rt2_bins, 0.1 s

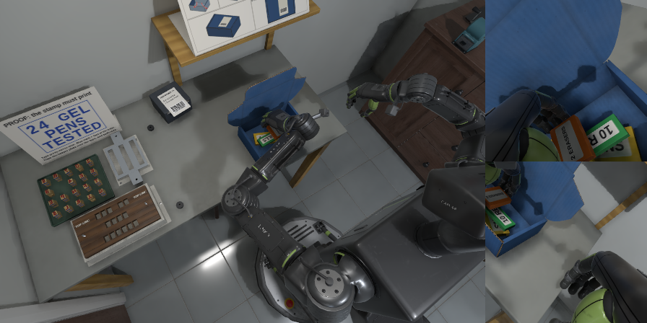R 410 -291 898, 0 0 -100, 97 25 0, 40, tips 15 19 125, 21 74 126, 4 74 126, -12 75 122, -28 77 110. L 520 -35 813, 4 0 -100, -100 0 -4, 55, tips 15 -12 124, 21 -82 126, 4 -82 125, -12 -82 121, -28 -78 109. Base. Camera 179 386 1668, 31 -26 -91, -53 -85 6

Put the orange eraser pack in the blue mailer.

0 128 128 128 128 128 128 149 128 128 128 128 128 128 128 128 128 128 128 128 128 128 128 128 128 123 128 129 128 148 128 128 128 128 128 128 128 128 128 128 128 128 128 128 128 128 128 128
